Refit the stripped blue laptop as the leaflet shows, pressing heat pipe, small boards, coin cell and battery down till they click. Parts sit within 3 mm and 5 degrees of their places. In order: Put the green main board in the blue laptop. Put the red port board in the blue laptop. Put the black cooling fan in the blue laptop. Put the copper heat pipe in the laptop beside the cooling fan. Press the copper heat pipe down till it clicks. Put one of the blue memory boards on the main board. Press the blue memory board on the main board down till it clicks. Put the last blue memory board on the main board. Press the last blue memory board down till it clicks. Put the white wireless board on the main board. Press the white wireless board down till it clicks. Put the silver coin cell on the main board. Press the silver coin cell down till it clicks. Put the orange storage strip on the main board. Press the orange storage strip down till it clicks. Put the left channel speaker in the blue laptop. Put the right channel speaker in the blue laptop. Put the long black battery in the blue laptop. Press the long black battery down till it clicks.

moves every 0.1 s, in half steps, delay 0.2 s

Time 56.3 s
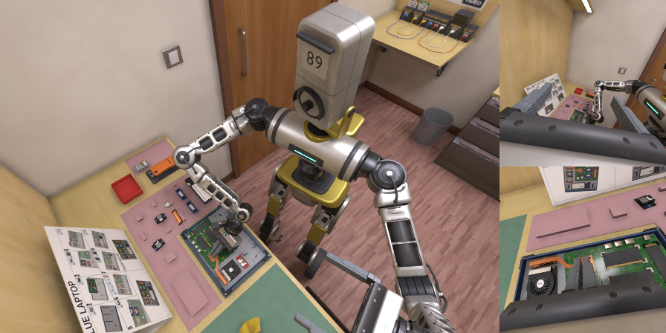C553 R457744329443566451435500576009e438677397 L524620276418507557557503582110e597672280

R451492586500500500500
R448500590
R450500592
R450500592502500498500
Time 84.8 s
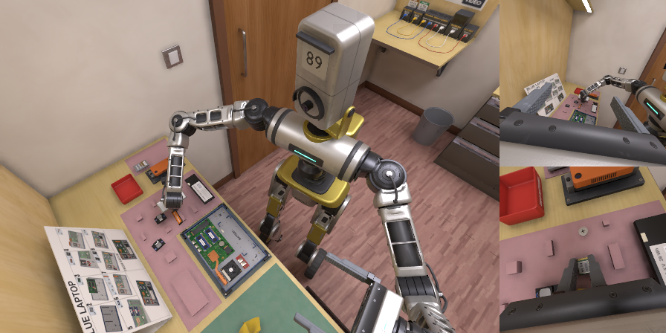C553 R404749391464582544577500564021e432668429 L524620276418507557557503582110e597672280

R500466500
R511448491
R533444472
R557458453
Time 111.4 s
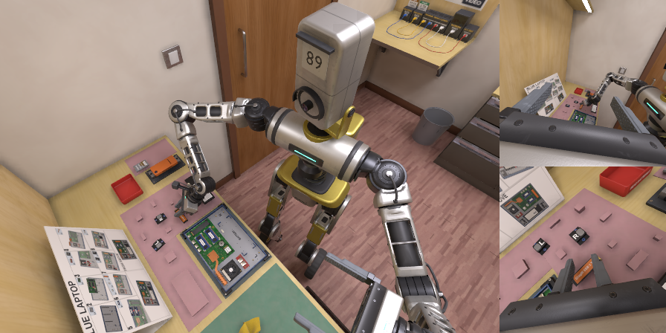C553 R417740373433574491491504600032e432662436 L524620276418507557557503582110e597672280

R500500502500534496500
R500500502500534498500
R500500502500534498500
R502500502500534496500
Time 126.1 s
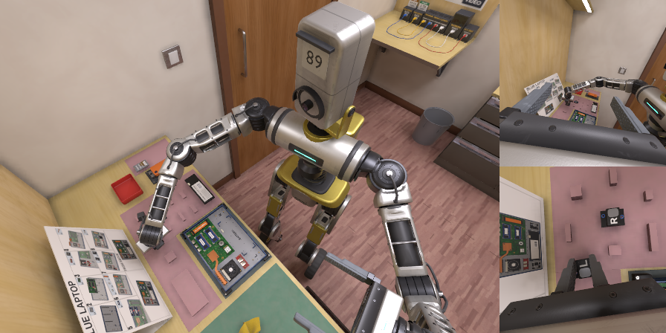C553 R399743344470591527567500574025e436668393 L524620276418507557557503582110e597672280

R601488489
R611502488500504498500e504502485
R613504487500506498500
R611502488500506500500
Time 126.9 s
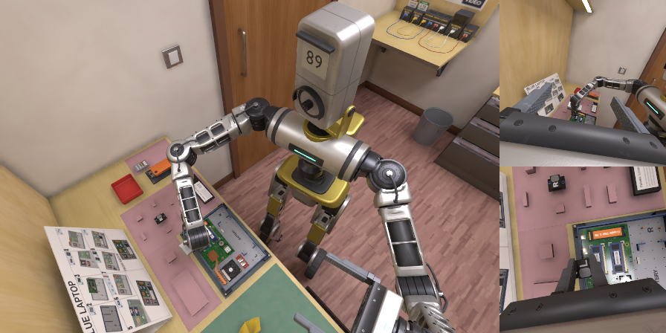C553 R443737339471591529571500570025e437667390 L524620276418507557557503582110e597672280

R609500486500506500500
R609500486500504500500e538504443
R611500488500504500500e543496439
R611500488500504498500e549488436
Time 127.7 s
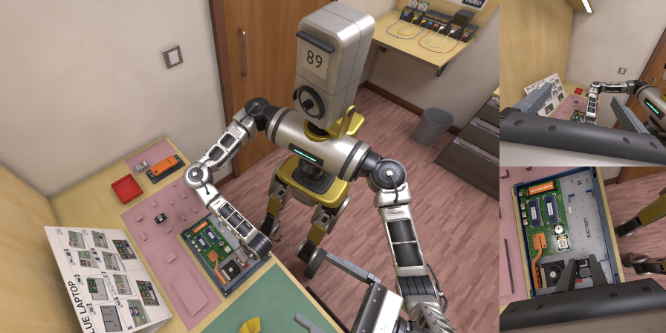C553 R491737333473591531575500566025e454669367 L524620276418507557557503582110e598672280

R512534499
R500524498
R500512498
hold
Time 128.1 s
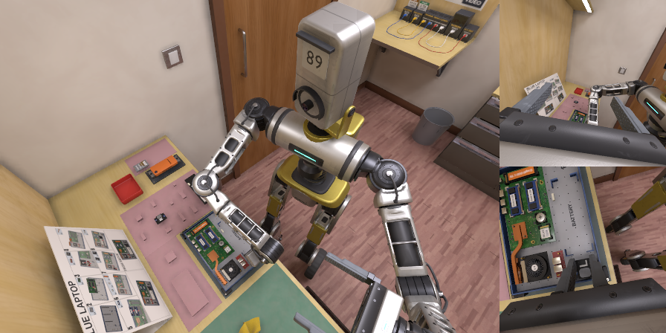C553 R497744332474591531576500565025e461674363 L524620276418507557557503582110e597672280

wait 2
R498500500
R498502500500498500500
R498504500
R498506500500498500500
R500508500
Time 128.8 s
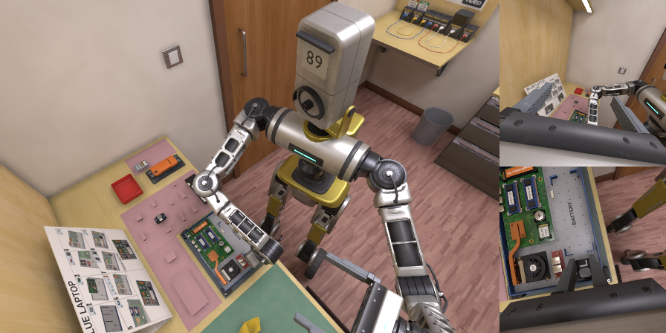C553 R497745332474592531576500565025e461675363 L524620276418507557557503582110e597672280

R500512500
R500512500
R500512500
hold
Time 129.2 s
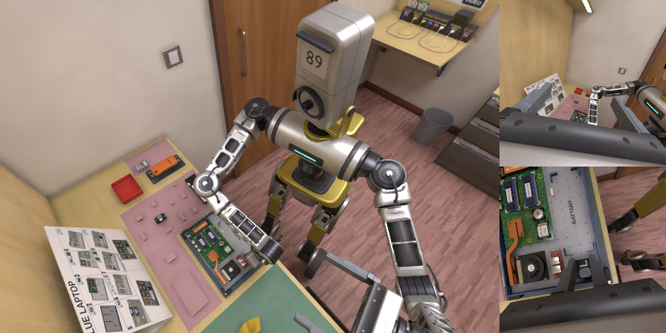C553 R497746332474591530575500566025e462675363 L524620276418507557557503582110e597672280

hold
hold
R500500500
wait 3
R500500500500500500510
R500502500500500500506
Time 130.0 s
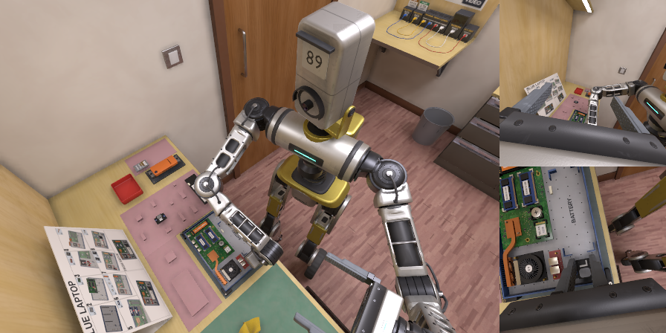C553 R497748332473591530575500566025e462676363 L524620276418507557557503582110e597672280

hold
hold
hold
hold
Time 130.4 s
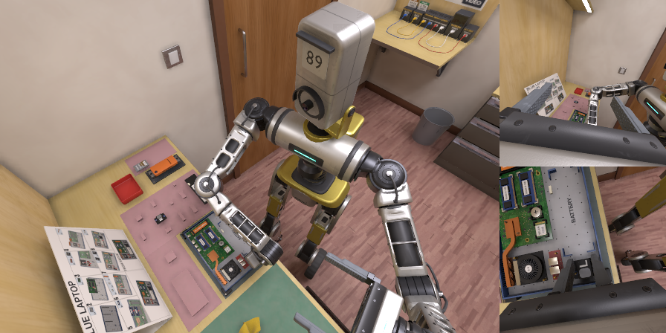C553 R497748332473591530575500566031e462676363 L524620276418507557557503582110e597672280

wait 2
R500492500
R500472500
R489458505500500500503
R461456514
R434464525
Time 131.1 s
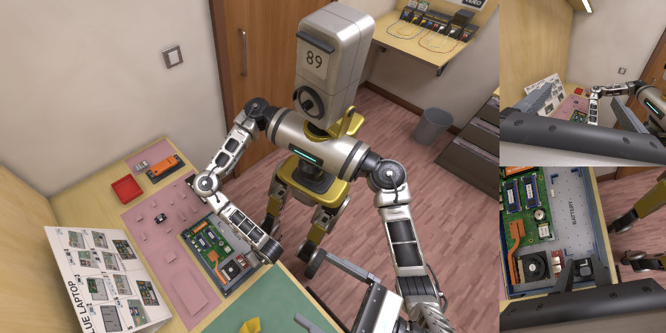C553 R497744332474592530575500566031e461675363 L524620276418507557557503582110e597672280

R417482533502500502500
R407496536
R403502537
R401500535e449478564
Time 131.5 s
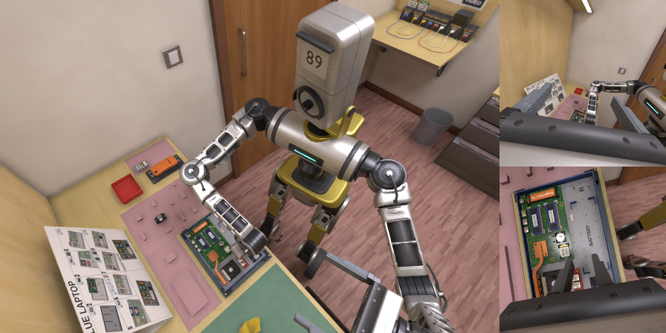C553 R482738338473591531575500566034e451670371 L524620276418507557557503582110e597672280

R402500537e456472559
R403500537502502502500e462478561
R403500537
R403500537
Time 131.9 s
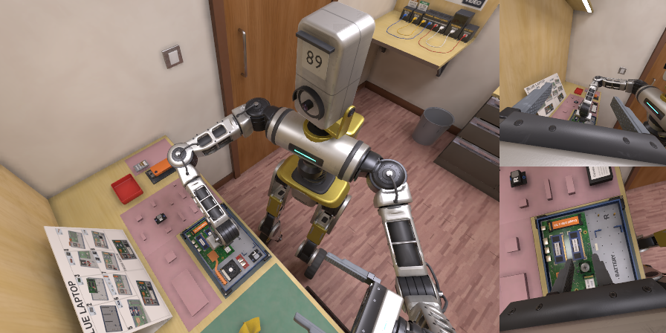C553 R460738346473591531575500566034e439665385 L524620276418507557557503582110e597672280

R403500537
R403498537502500502500
R403498537
R403500537
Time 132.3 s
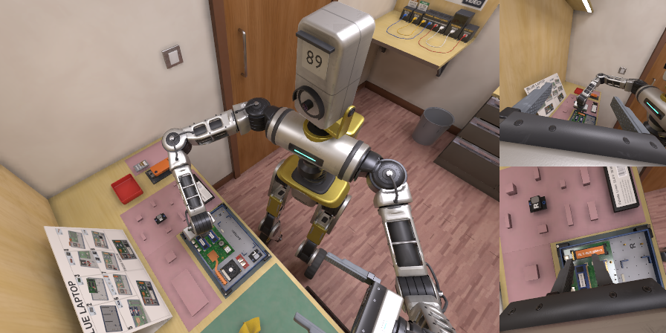C553 R439738355473591532576500565034e433662399 L524620276418507557557503582110e598672280

R403500537e491486543
R403500537e493488531
R403500535500502502500e495488531
R409502534
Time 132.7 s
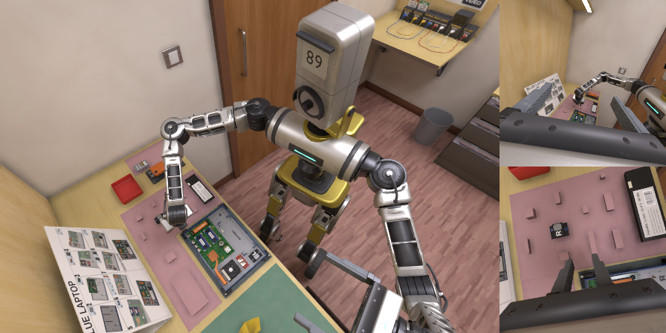C553 R418738363472590533576500565034e430659410 L524620276418507557557503582110e598672280

R427508528502500502500
R448518520
R475528509
R494530501
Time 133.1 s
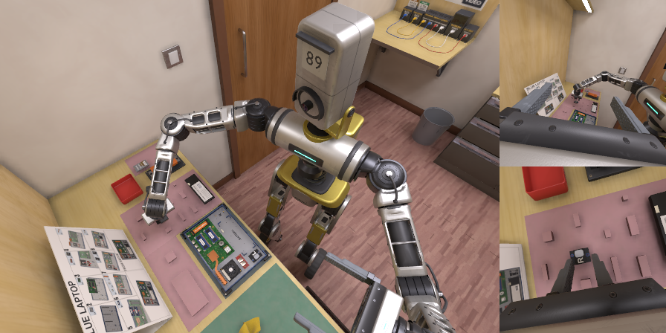C553 R400739370472590534576499564034e430658415 L524620276418507557557503582110e597672280

R500516500
hold
hold
hold
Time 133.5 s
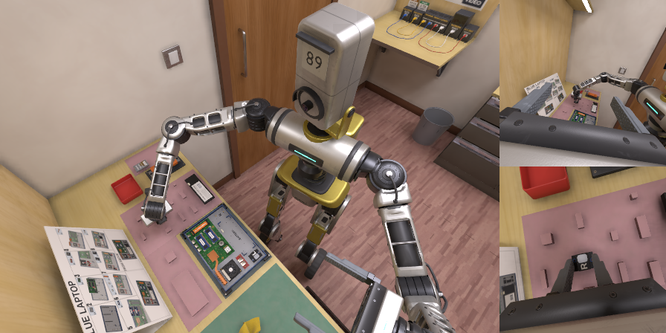C553 R398744371472590534576500565034e430661413 L524620276418507557557503582110e597672280

R500508496
R501516494498500500500
R502520496
R500516498
R500510500
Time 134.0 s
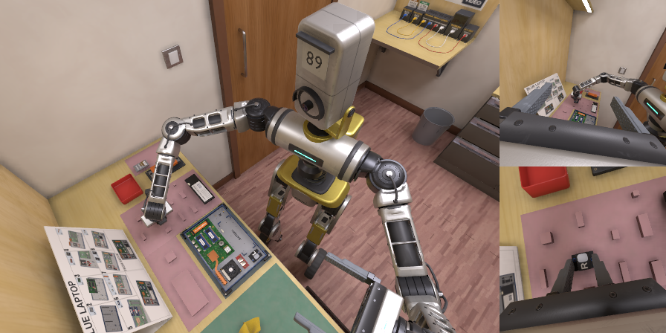C553 R398745370471590534576500565034e430662413 L524620276418507557557503582110e597672280

hold
hold
hold
R500500500500500500486
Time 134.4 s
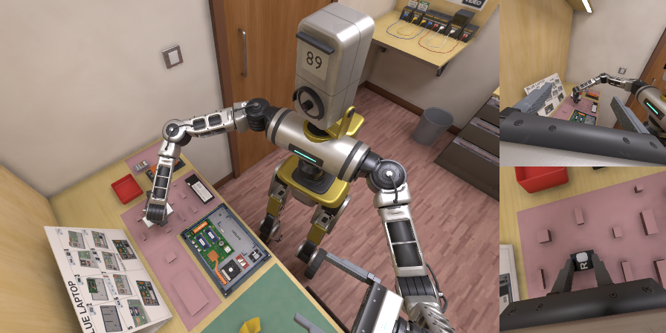C553 R398748370471590533576500565034e431663412 L524620276418507557557503582110e597672280

hold
hold
hold
R500488500500500498494
R500466500
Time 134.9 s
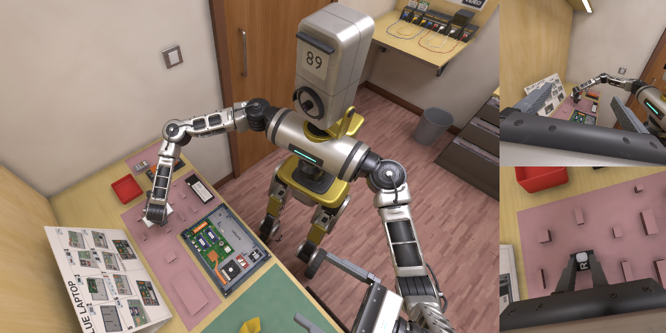C553 R398748370471590533576500565025e431663412 L524620276418507557557503582110e597672280

R518454502500500500500
R553458504
R581470505
R597486505e499492510
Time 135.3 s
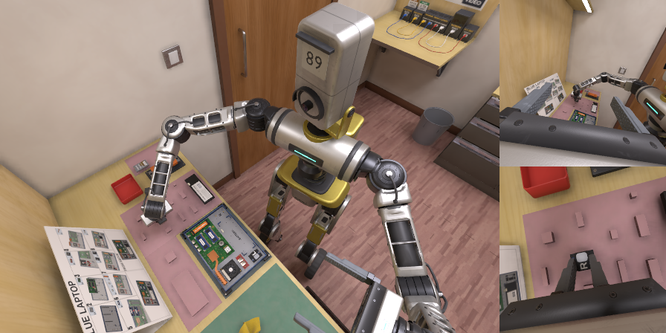C553 R399742370472590533576500565025e430660415 L524620276418507557557503582110e597672280

R605498506e500496500
R608502508
R608502508
R608502508
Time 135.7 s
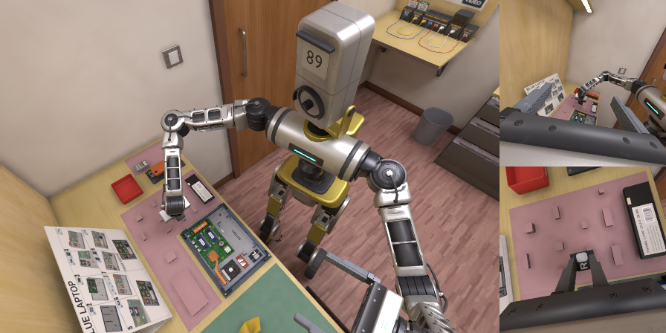C553 R419738371471590533576501565025e430658418 L524619276418507557558504582110e597672280

R610502508
R610502508
R599504507
R583510505e509518457
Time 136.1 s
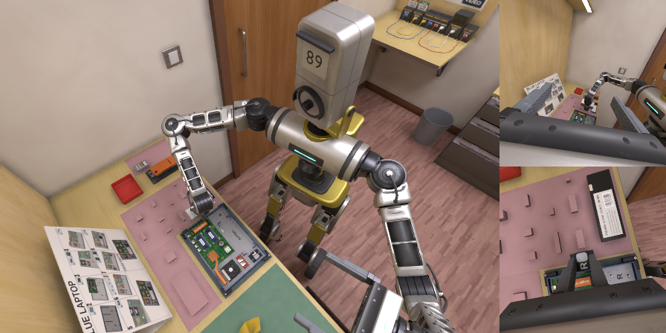C553 R443738373471590533576500565025e430661415 L524620276418507557557503582110e597672280

R557520504
R528532501
R508530501
R500516500
